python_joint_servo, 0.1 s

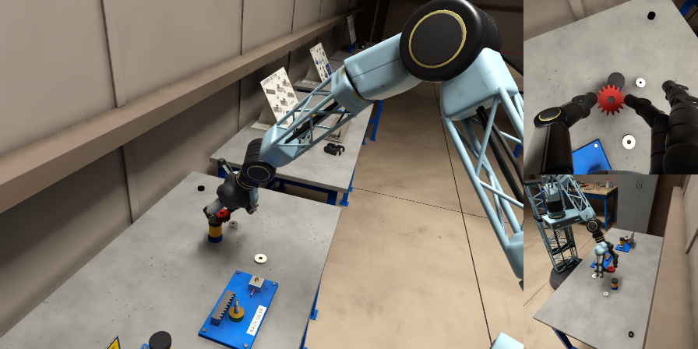R joints 16 39 17 102 -51 11 135, 879 -39 143, 53 -2 -84, -4 -100 -1, 45, tips 0 -35 176, 30 95 176, 0 33 178, -30 95 176. Torso joints 545. Base. Camera 188 527 773, 60 -63 -49, -70 -71 6
arm.servo_j([0.279, 0.686, 0.304, 1.778, -0.885, 0.201, 2.348])
arm.gripper.move(0.045)
arm.move_thumb(0.000, -0.035, 0.176)
arm.move_index(0.030, 0.095, 0.176)
arm.move_middle(0.000, 0.033, 0.178)
arm.move_ring(-0.030, 0.095, 0.176)
torso.move(0.545)
base.move(0.000, 0.000, 0.000)

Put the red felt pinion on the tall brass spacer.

arm.servo_j([0.232, 0.610, 0.264, 1.907, -0.889, 0.135, 2.351])
arm.gripper.move(0.031)
arm.move_thumb(0.000, -0.022, 0.173)
arm.move_middle(0.000, 0.013, 0.172)
arm.move_ring(-0.030, 0.094, 0.177)
